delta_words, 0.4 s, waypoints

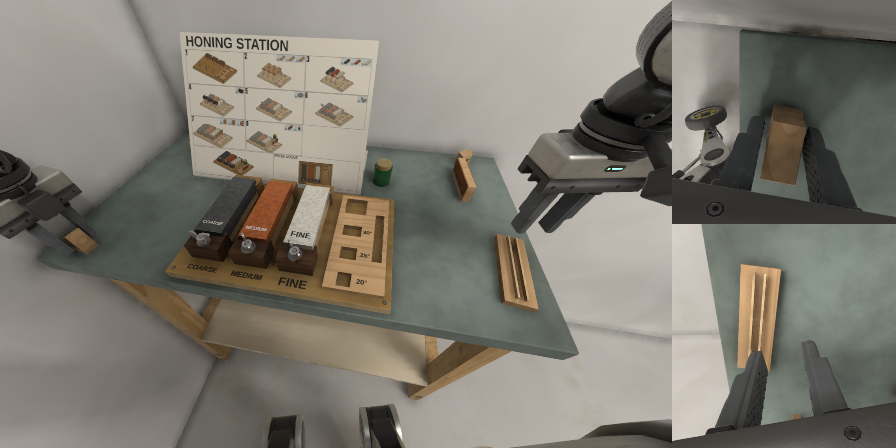R 276 252 227, 0 100 0, -100 0 -3, 30. L -480 356 281, 0 100 0, 31 0 95, 33. Base. Head -5 48. Camera 383, 0 75 67, 100 0 0

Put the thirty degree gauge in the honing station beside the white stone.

R tipaway 0 open 1 L tipaway 0 close 33 B500500500
